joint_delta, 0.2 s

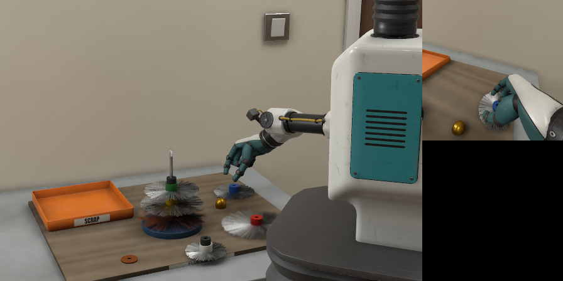R joints 9 57 63 72 -37 24, 468 -645 838, 37 37 -85, 72 -70 0, 25, tips 15 19 125, 15 74 125, 7 43 72, -10 39 62, -22 40 56. Torso joints 358. Base. Camera -97 1001 1468, 34 -89 -29, -93 -36 0

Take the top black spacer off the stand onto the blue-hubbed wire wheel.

R410532653423515666499t500501500i500501500m500500501r500500502l500500501 B500500500
